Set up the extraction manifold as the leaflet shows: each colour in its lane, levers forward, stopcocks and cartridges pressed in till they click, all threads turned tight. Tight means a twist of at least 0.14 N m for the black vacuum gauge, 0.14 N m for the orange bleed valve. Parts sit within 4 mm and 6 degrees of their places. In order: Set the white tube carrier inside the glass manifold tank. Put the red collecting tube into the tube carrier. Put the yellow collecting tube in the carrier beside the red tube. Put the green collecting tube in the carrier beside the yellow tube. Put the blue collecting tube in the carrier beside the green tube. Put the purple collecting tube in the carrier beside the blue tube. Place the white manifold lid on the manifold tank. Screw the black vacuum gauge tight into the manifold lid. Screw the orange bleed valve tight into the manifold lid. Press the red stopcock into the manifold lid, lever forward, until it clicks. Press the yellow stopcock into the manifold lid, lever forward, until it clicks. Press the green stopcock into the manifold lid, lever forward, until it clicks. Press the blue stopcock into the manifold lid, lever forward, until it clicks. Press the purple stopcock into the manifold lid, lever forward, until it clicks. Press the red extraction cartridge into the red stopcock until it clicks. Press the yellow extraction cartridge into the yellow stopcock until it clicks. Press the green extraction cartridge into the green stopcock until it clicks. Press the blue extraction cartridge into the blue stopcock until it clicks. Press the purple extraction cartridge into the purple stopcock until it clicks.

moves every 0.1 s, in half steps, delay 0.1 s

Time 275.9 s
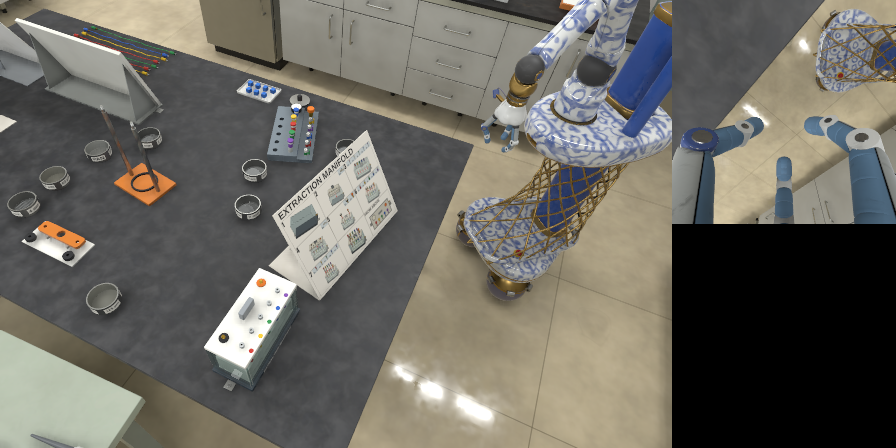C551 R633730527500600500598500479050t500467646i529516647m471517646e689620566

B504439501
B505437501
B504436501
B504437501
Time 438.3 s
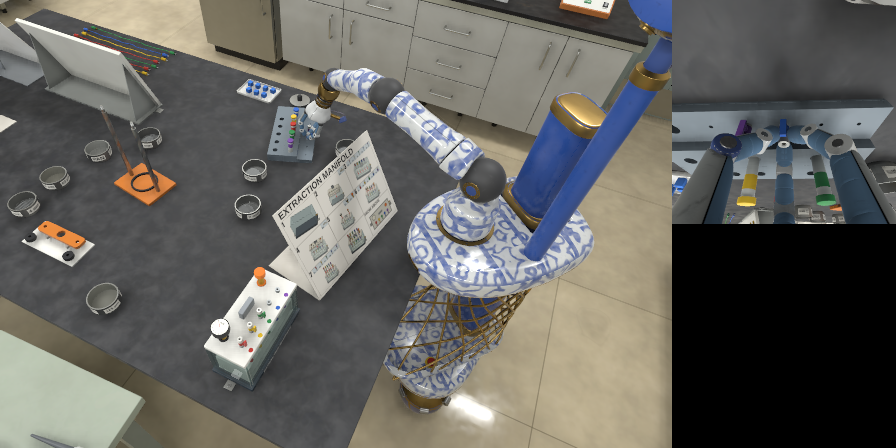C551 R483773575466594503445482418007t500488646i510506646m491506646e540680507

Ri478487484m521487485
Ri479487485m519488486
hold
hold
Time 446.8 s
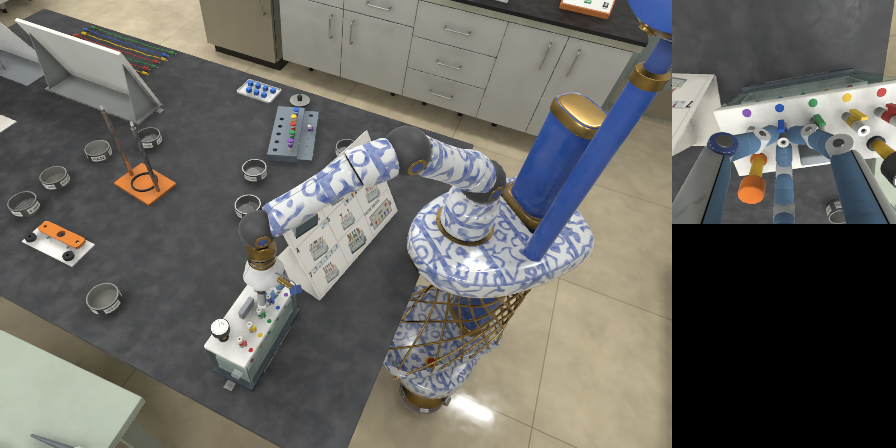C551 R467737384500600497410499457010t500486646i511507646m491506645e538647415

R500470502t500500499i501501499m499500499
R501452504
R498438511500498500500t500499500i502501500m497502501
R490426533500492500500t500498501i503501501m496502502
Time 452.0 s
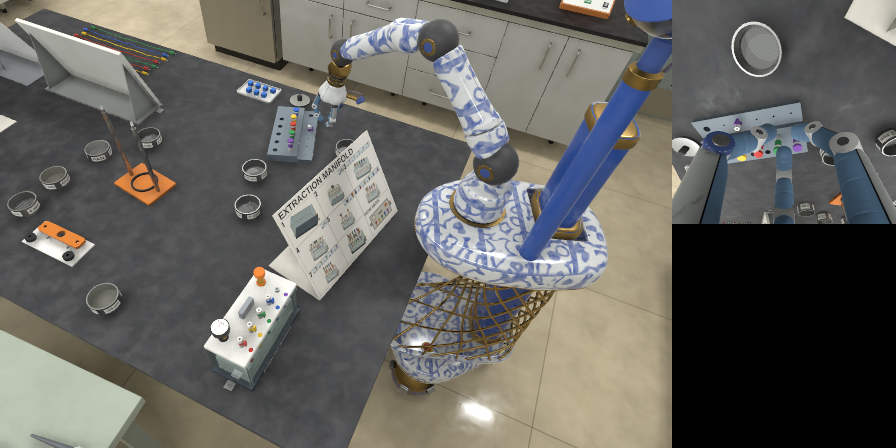C551 R499740559481598502432488427019t500482646i515508647m484509646e565641508

R465526597505484515500
R463528596507484515500
R462534592507486515500
R469556574505488513500
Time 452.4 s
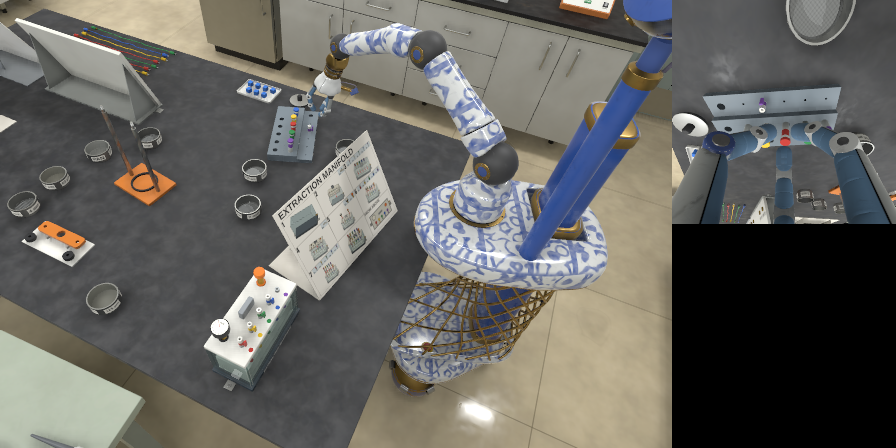C551 R491747579471596502443484420019t500482646i515508647m484509646e563658522

R476574550504492511500
R487572525
R495556507
R498530500
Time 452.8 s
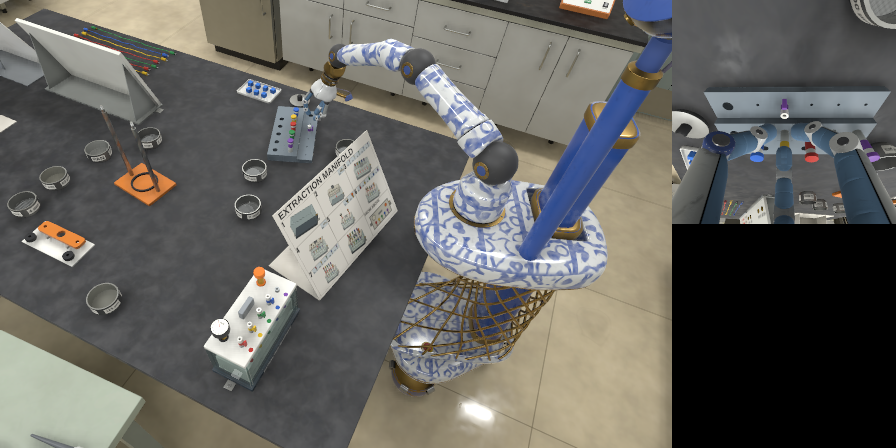C551 R488761586466594502447483417019t500482646i515508647m484509646e561672528

hold
hold
hold
R500500500
hold
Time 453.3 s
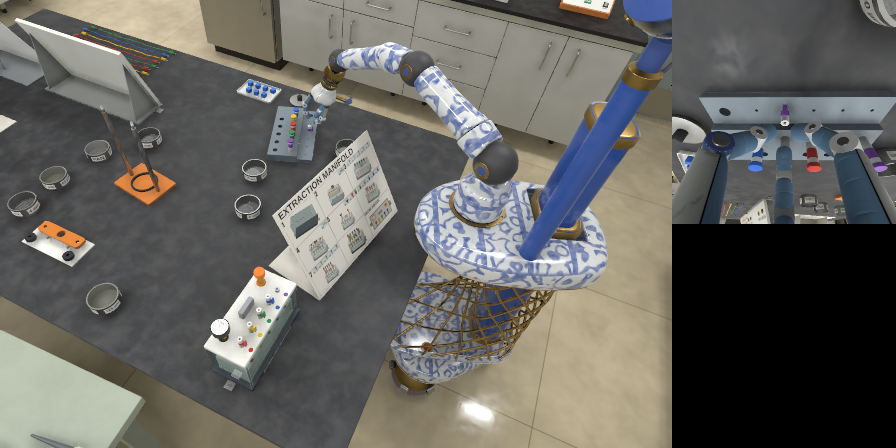C551 R488762586466594503446483417019t500482646i515508647m484509646e561672528

R502500502
R502500502
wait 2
R496514501
R492526500
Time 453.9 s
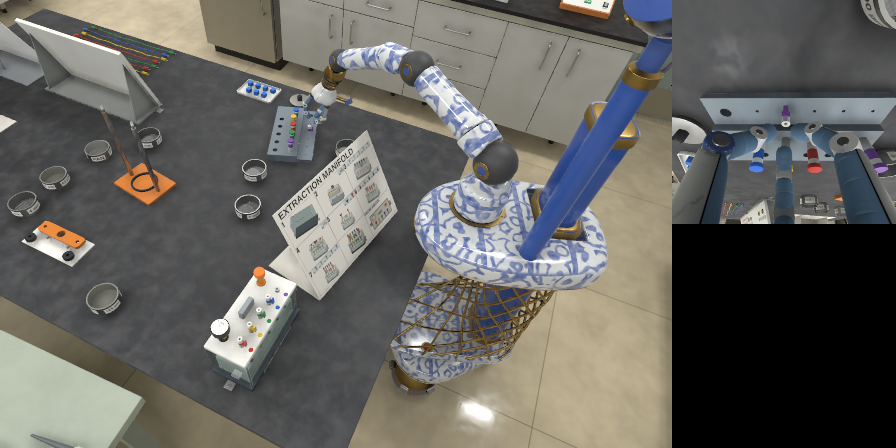C551 R488762586466594503446483417019t500482646i515508647m484509646e561673529

R487532499
R487532499
R490528500
R492524502
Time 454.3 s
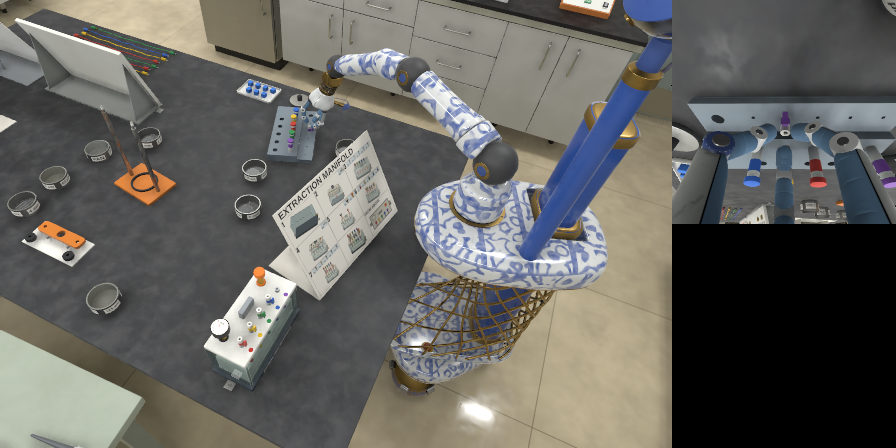C551 R486769586466594503446483417019t500482646i515508647m484509646e558680529

R494518499
R496512499
R498506500
hold
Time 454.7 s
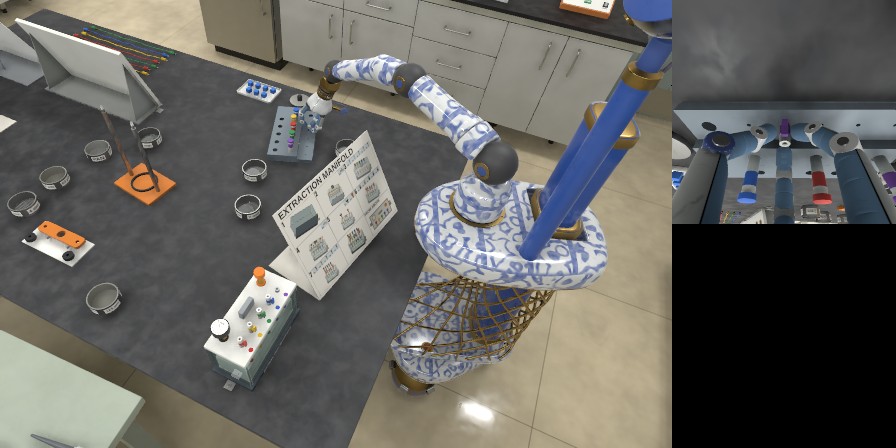C551 R484773586466594503446483417019t500482646i515508647m484509646e558683529

hold
Rt500502500i497499500m502499500
Rt500504500i495498500m504498500
Rt500504500m504498500
Rt500504500i495497500m504498500
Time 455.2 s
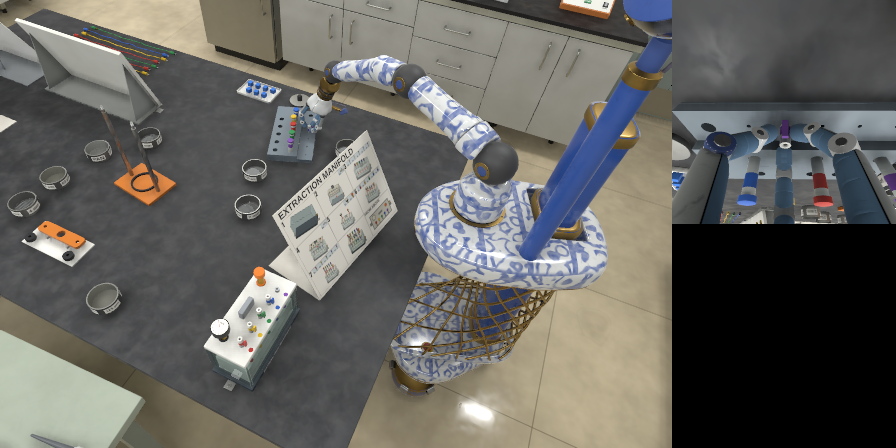C551 R484773586466594503446483417014t500485646i512507647m487508646e558683529

Rt500504500i499499500m504497500
Rt500504501m499500500
Rt500502499i494497497m505497497
Rt500508495i484491491m514492492
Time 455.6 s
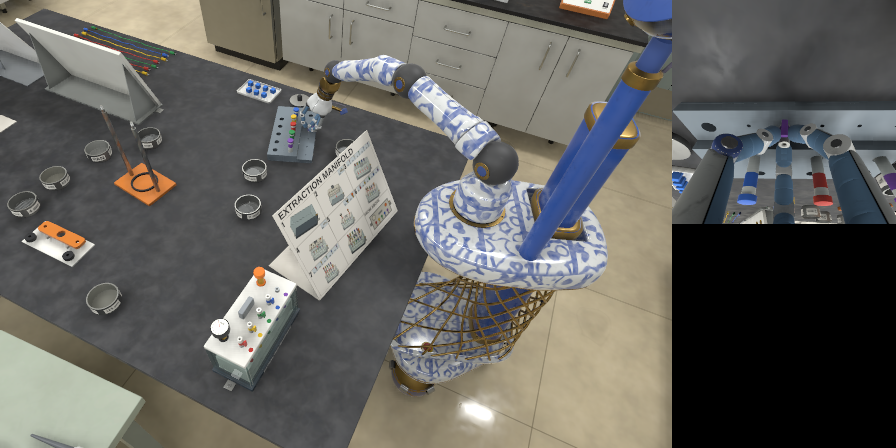C551 R484773586466594503446483417010t500489647i511507647m487507647e558683529

Rt500512492i480489487m519489488
Ri482490489m518491490
Rt500512493i482490488m517491489
Rt500512493m518491489
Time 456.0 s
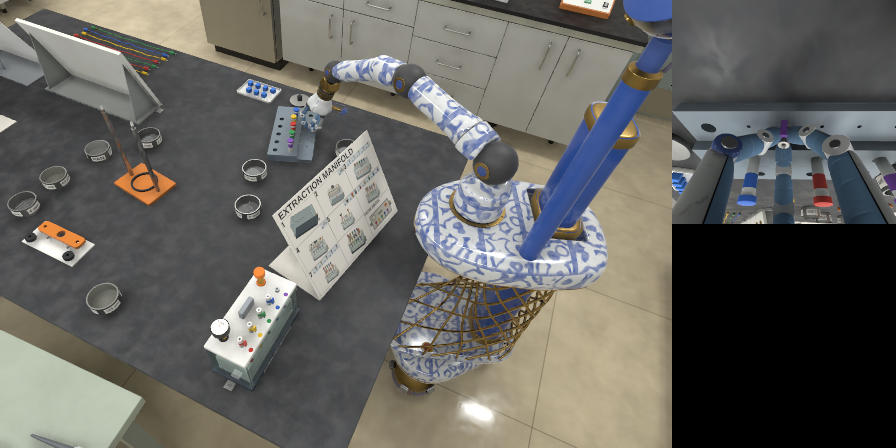C551 R484773586466594503446483417007t500489646i510505646m489506646e558683529

Ri481490488
R500498500t500513493i481489487m519490488
R500486500i480489487
R500472500t500514492i479488486m520489487
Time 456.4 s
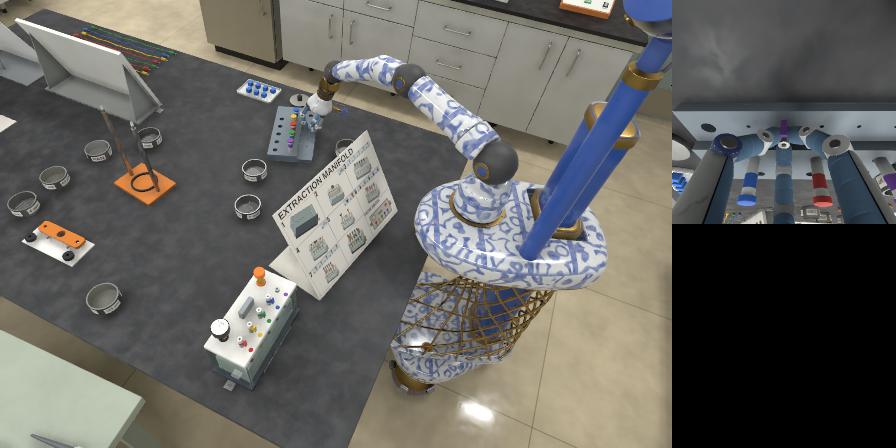C551 R484772586466594503446483417006t500489646i510505646m489506646e558682529

R500456500t500516490i477487483m522488484
R500442500t500517490i476487483m523488484
R500420500m522489485
R501404496t500514492i478489485m519490488
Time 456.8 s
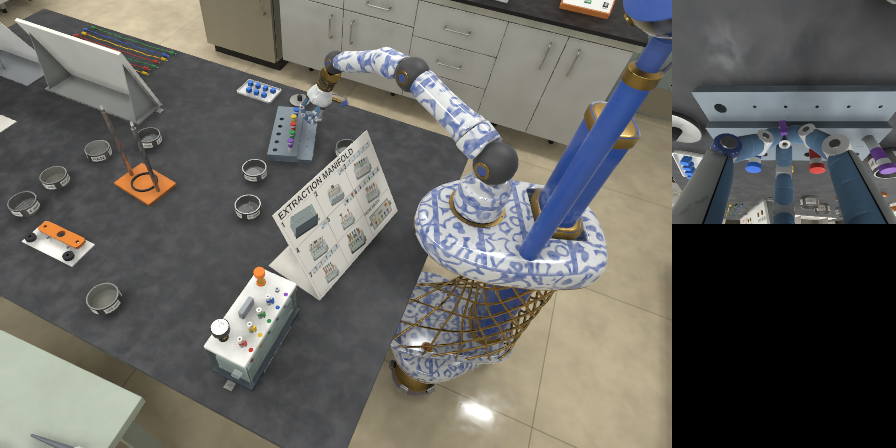C551 R484759586466594503446483417006t500490645i510505647m490506646e559674528

R507398484500502500500t500512494i480491488m516491490
R512402469498502498500t500514492i478489485m518490488
R521416446497502496500t500516491i476488483m520489486
R528432427497504496500t500517490i475487482m521488485
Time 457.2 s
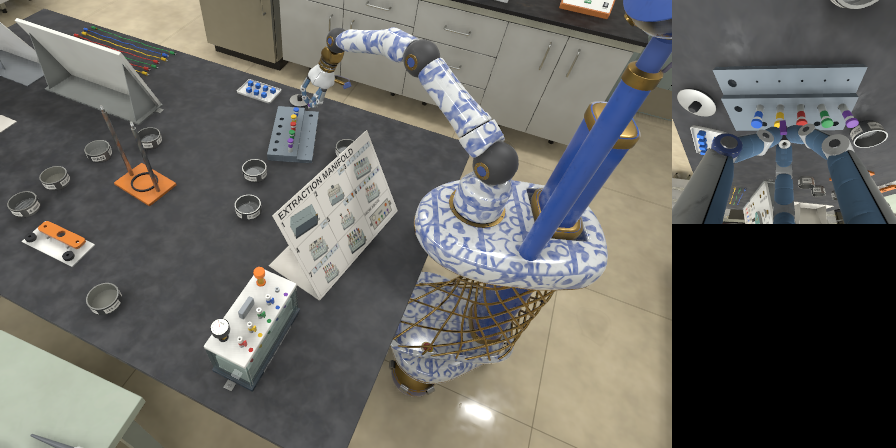C551 R487739580467594503445483418006t500489645i510505647m490506646e563657522

R533440415
R534446411497504496500
R534448411497504496500
R533448411497504496500
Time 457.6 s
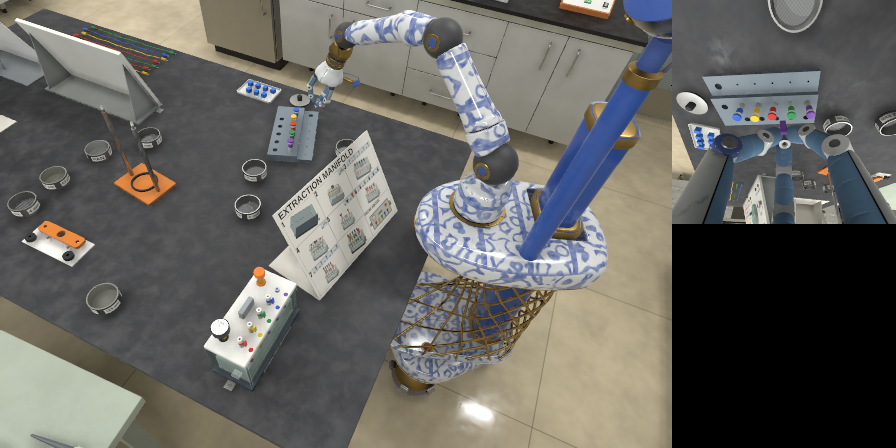C551 R494727562468595504442483420006t500490645i510505647m490505645e571637509

R534448411497504495500
R536448411497504495500
R537448413497504496500
R539448412497504496500
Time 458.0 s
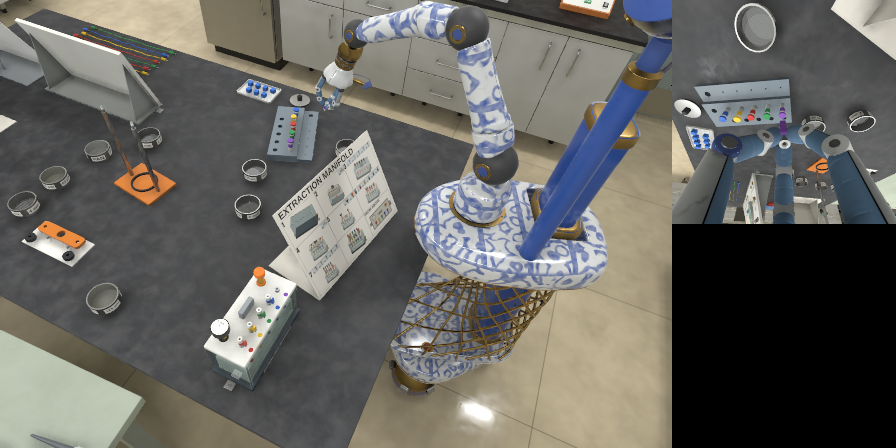C551 R501715543470595504439484423006t500490645i510505647m490505645e581624493

R539450414497504495500
R541450414497504495500
R541450414497504496500
R541452412497504496500
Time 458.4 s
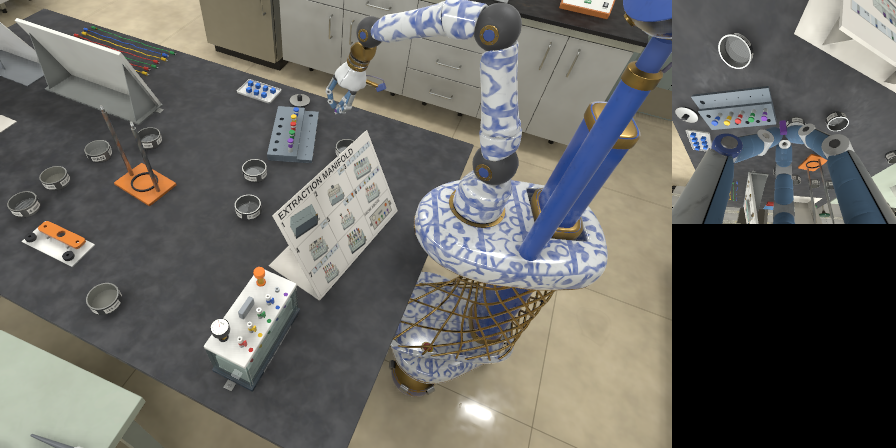C551 R510704524472596505436485425006t500490645i510505647m490505645e592616478

R542460409497506496500
R542470407497506495500i474488482m521489486
R530484402
R517496396499504496500
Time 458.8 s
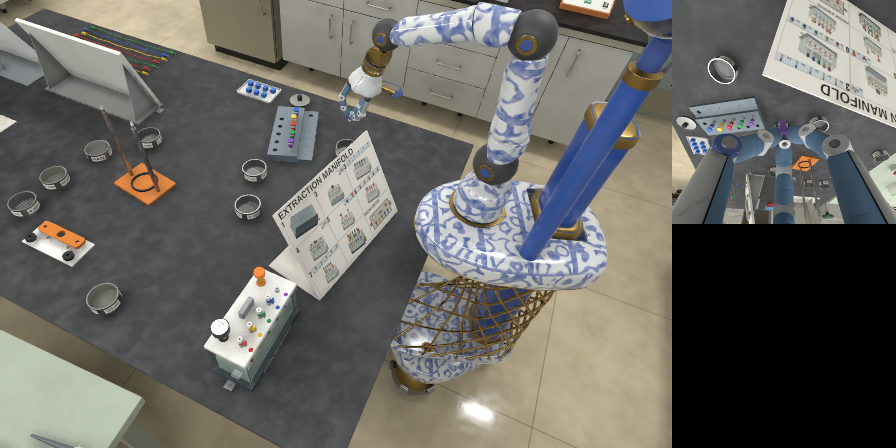C551 R519697504474596505433485427006t500490645i510505647m490506645e605613465

R498500394497506496500
R484500395497504496500
R480502394497504496500
R482502393497504496500
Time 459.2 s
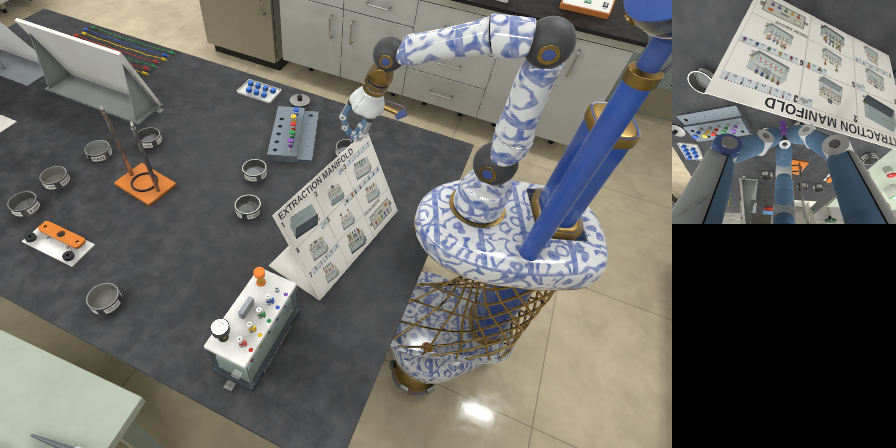C551 R517697482476597506430487430006t500490645i510505647m490506646e608613460

R486502393497504496500
R488502394498504498500
R482504395498504498500
R474504397498506498500
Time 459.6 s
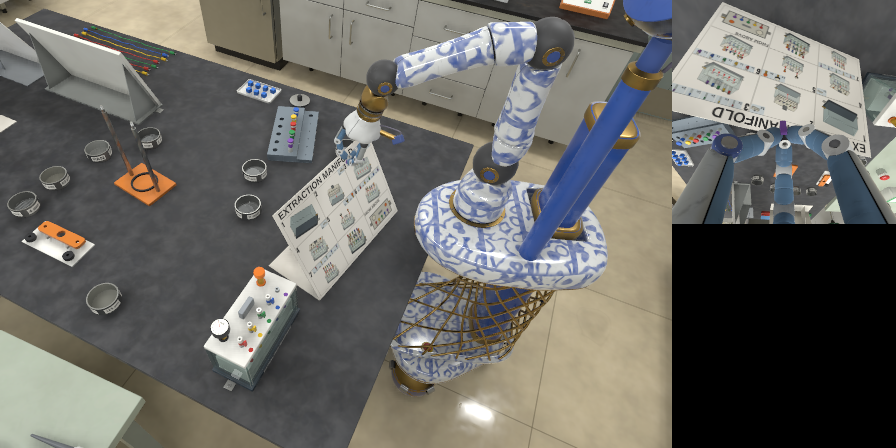C551 R514698459479597506427488433006t500490645i510505647m490506646e606613460

R461506402498506498500
R450508406498504498500
R440510410498504498500
R437510413498504498500
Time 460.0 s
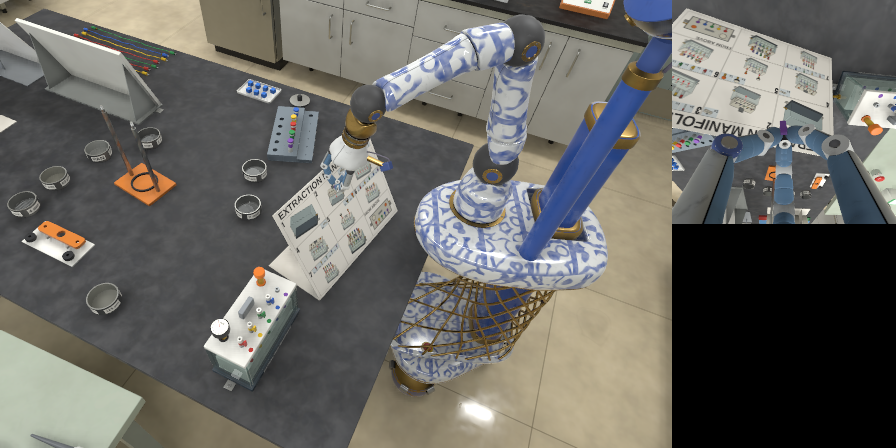C551 R504700438481598507424490436006t500490645i510505647m490506646e589616464

R435508414498504498500
R435510414498504500500
R435516415498506500500
R438522417498506500500
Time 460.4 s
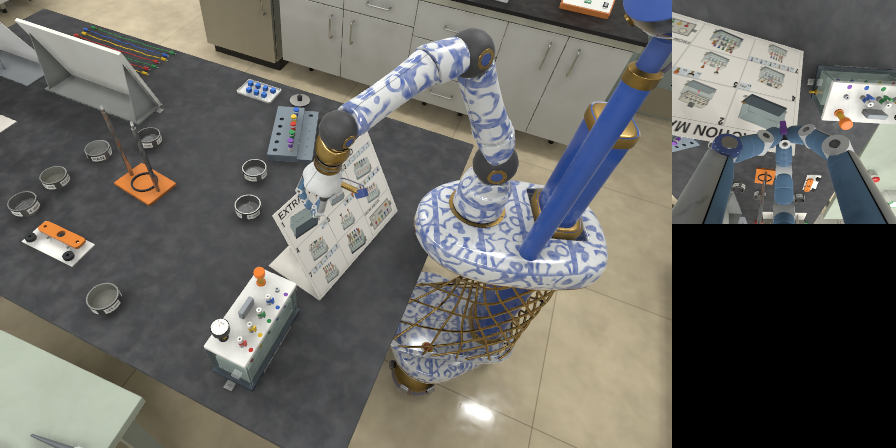C551 R490702420484598507421491439005t500490645i510505647m490505646e567625461

R440534421498504500500
R445548424498504500500
R450562429498504500500
R458572435498504500500t501516491i474487481m522490486
